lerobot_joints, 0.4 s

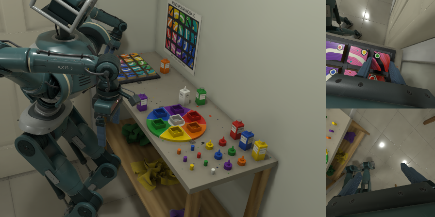R joints 1 130 6 102 131 -88 13, 361 -411 301, 0 0 -100, 0 -100 0, 110. L joints 68 130 -104 87 103 -86 -10, -40 639 40, -34 -26 -90, -63 78 1, 47. Torso joints 328. Base. Camera 661 -1218 923, -15 84 -53, 97 22 7
{"right_j1.pos": 1.4, "right_j2.pos": 130.4, "right_j3.pos": 5.9, "right_j4.pos": 102.1, "right_j5.pos": 130.9, "right_j6.pos": -88.0, "right_j7.pos": 13.0, "right_grip.pos": 100, "left_j1.pos": 67.9, "left_j2.pos": 130.5, "left_j3.pos": -104.0, "left_j4.pos": 86.8, "left_j5.pos": 102.8, "left_j6.pos": -85.5, "left_j7.pos": -9.7, "left_grip.pos": 43, "t1.pos": 328.0, "forward.pos": 0.0, "left.pos": 0.0, "turn_left.pos": 0.0}

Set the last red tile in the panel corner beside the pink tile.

{"right_j1.pos": 1.4, "right_j2.pos": 130.4, "right_j3.pos": 6.0, "right_j4.pos": 102.0, "right_j5.pos": 131.0, "right_j6.pos": -88.1, "right_j7.pos": 13.0, "right_grip.pos": 100, "left_j1.pos": 68.3, "left_j2.pos": 130.1, "left_j3.pos": -104.9, "left_j4.pos": 86.6, "left_j5.pos": 102.6, "left_j6.pos": -85.0, "left_j7.pos": -9.7, "left_grip.pos": 56, "t1.pos": 327.7, "forward.pos": 0.1, "left.pos": 0.0, "turn_left.pos": 0.0}
